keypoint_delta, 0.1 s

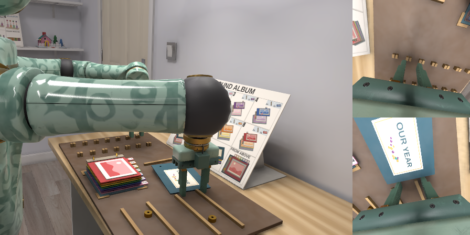R 64 379 712, 0 100 0, 92 0 39, 50. L -127 334 1027, 1 100 0, -86 1 -51, 28. Camera 401, 1 25 97, 100 -5 0

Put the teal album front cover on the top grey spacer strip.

R496501515500499497498499502 L500500500
